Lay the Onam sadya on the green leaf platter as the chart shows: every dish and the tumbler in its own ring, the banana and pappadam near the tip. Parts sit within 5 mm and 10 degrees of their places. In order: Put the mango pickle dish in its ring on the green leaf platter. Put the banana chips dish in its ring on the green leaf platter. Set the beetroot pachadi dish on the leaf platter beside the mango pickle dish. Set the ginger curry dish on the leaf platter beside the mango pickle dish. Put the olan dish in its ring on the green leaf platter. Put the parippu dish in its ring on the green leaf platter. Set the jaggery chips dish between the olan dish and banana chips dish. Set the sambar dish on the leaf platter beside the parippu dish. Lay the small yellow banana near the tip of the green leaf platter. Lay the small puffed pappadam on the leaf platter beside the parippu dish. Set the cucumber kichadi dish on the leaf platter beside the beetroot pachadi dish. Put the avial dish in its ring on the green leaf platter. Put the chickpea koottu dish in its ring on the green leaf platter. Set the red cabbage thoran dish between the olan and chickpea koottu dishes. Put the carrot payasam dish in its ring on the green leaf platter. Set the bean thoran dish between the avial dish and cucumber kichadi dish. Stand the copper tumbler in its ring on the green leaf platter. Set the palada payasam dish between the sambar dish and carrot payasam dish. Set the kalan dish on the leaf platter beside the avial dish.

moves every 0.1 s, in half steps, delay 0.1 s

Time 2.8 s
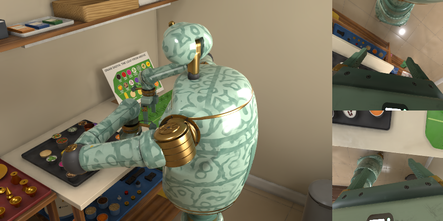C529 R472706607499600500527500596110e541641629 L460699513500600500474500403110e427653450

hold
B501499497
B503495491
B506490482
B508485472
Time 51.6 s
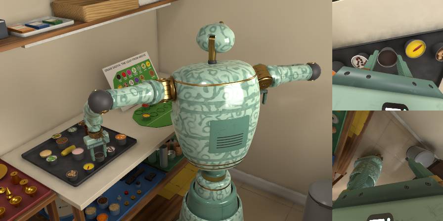C529 R624732683500600500597500525110e678662637 L409738576499600500415499448049e434640524

L514450543500510500500e496488510
L519470567500514500500e473500529
L526486587500516500500e454514547
L529496598500518500500e444526560
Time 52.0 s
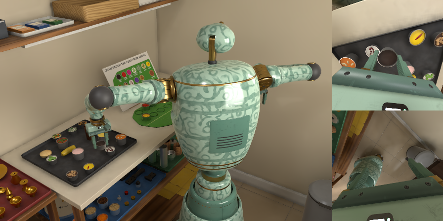C529 R624732683500600500597500525110e678662637 L413730588499600500411499455049e429639530

L531500602501520499500e443536570
L532500604501522499500e446542576
L532500606500522500500
L532500606500520500500
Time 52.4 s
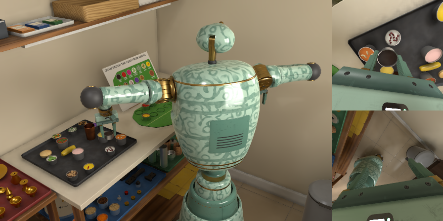C529 R624732683500600500597500525110e678662637 L419730610500600500405500470049e417648547

L532498604503520500500
L532498604503520500500
L532500604500520500500
L531500605501522501500
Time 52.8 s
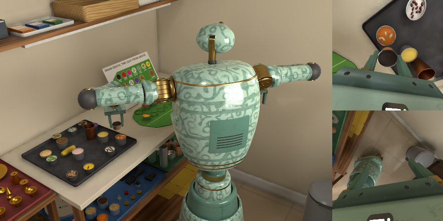C529 R624732683500600500597500525110e678662637 L427730634500600500401500485049e411661569

L532500606501522501500
L534498605501520501500e508536609
L534498605501520501500
L531498605501522501500
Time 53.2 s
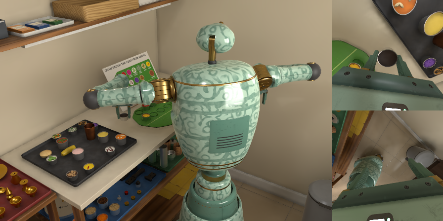C529 R624732683500600500597500525110e678662637 L434730657500600499400500501049e412669593

L529500604503520500500
L529500604503520500500
L531500602501520501500
L530498597501520501500
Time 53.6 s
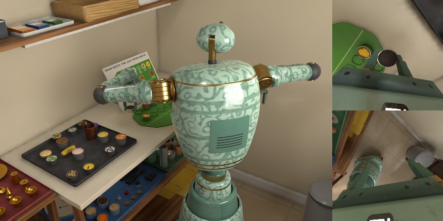C529 R624732683500600500597500525110e678662637 L441730681500600499401500517049e421674615

L527500591501518501500
L520504573503514500500
L515512555503512500500
L508518535
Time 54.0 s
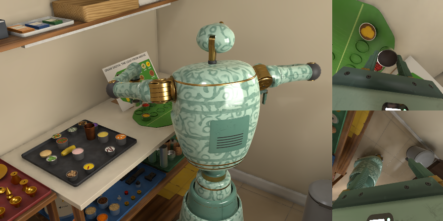C529 R624732684500600500597500525110e678662637 L446731699501600499404501529049e432676630

L502518515503502503500
L499512504
hold
hold
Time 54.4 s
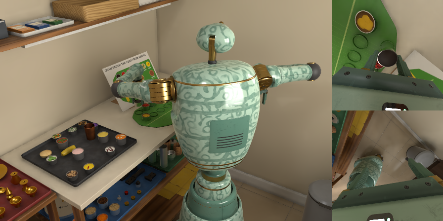C529 R624732683500600500597500525110e678662637 L447734702499600500405499531049e434677632

L499498499
hold
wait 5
L501512499
L501526499
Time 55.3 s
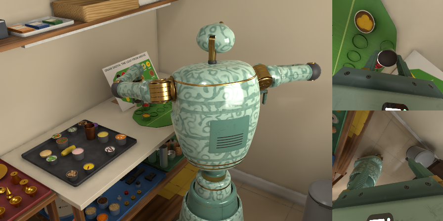C529 R624732683500600500597500525110e678662637 L447736702499600500405499531049e435678631

L501542499
L503550500
L503544500
L501528499
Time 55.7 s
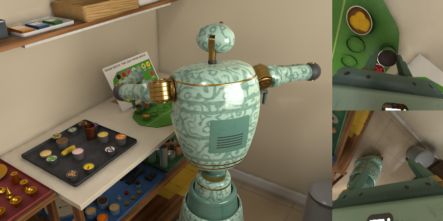C529 R624732684500600500597500525110e678662637 L448746702499600500405499531049e437683632

L500514497
L499506499500502500514
L500502500
hold
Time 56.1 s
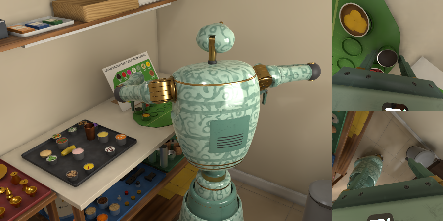C529 R624732683500600500597500525110e678662637 L448748702499600500405499532063e437684632

hold
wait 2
L499486499
L500470497500498497500
L497450492
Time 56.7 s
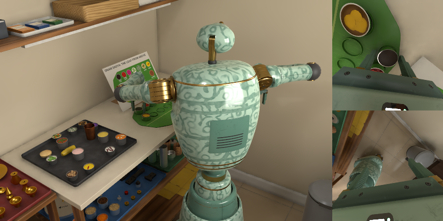C529 R624732684500600500597500525110e678662637 L448746702500600500405500531063e436682631

L495440482500498500500
L490446464500494500500
L485462445500490500500
L479478423499484499500
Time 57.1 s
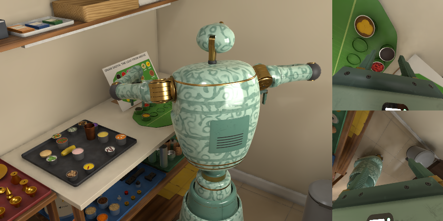C529 R624732684500600500597500525110e678662637 L446734697500600501404500528063e428677624

L474492405497482500500
L471498396497482500500
L471500394499480499500
L472500392499480499500
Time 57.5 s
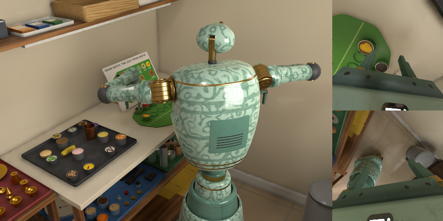C529 R624732683500600500597500525110e678662637 L440733676500600501401500515063e417674605

L472500392499480499500
L472500392499480499500
L470500391499480499500
L470500391499480499500
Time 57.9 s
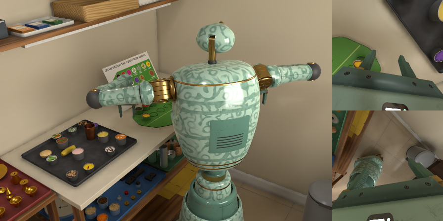C529 R624732683500600500597500525110e678662637 L434733653500600501400500500063e411667582

L472500392499480499500
L472498392499480499500
L471498394499480499500
L472500395497480500500
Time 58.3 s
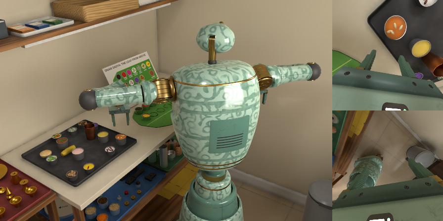C529 R624732683500600500597500525110e678662637 L428732630500600501401500484063e412655559

L472500395497480500500e533444408
L474498402499482499500
L477498410500482500500
L480502424500486500500
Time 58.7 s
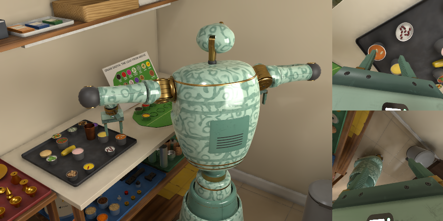C529 R624732683500600500597500525110e678662637 L421733605500600501405500468063e421643542

L484504441499490499500
L489508459499492499500
L495510476500494500500
L497506489
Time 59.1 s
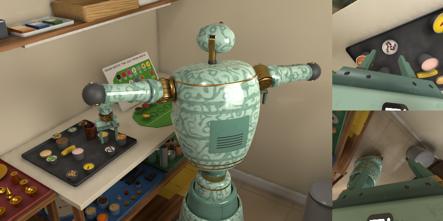C529 R624732683500600500597500525110e678662637 L419734596500600501407501463063e425639536

hold
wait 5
L500500500
hold
L500500500
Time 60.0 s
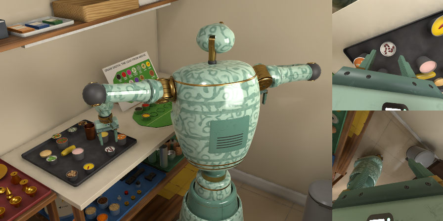C529 R624732683500600500597500525110e678662637 L419735595500600501407500462063e425639536

hold
L500500500
L500502500
L500514497e496510502
L503528494e493516505
L503542494e488518513
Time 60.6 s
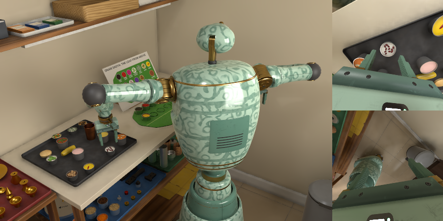C529 R624732683500600500597500525110e678662637 L419737595500600501407500462063e424641537

L501550496e484520518
L500542497
L501528499
L501516499
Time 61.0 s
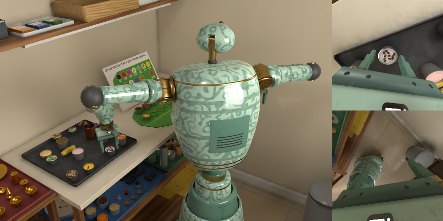C529 R624732683500600500597500525110e678662637 L419747594500600501407500462063e421645540

L500506500
hold
L500500500
L500500500500500500481
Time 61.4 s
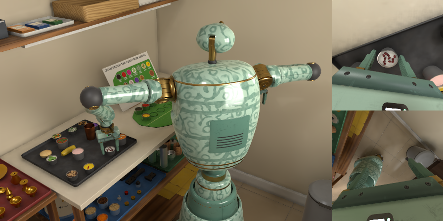C529 R624732683500600500597500525110e678662637 L419748594500600501407500462063e421645541

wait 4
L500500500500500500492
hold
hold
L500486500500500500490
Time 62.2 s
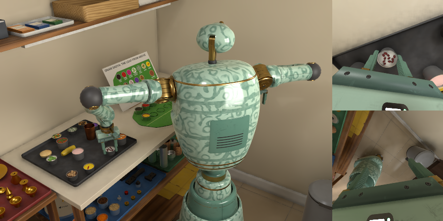C529 R624732683500600500597500525110e678662637 L419748594500600501407500462049e421645541

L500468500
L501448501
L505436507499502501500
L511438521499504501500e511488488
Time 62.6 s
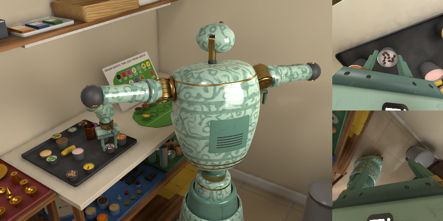C529 R624732683500600500597500525110e678662637 L419740595500600501407500462051e424640537

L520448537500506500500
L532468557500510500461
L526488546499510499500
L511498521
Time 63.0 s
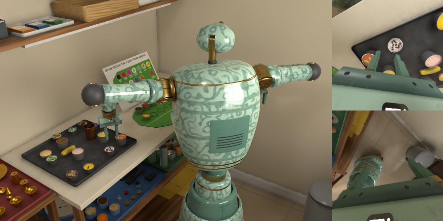C529 R624732683500600500597500525110e678662637 L424730604499600500405499468019e421642541

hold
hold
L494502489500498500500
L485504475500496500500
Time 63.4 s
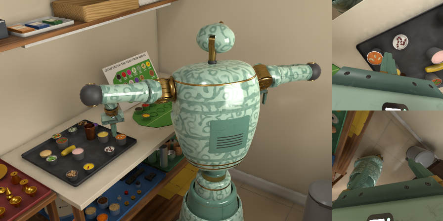C529 R624732683500600500597500525110e678662637 L425730605500600500405500469000e421642541

L477508463500492500500
L473510459500492500540
L480514468500494500540
L488516481500496500540
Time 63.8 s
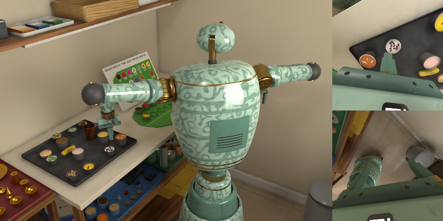C529 R624732683500600500597500525110e678662637 L420733597500600500407500463034e425639537

L494510492500498500530
hold
hold
hold
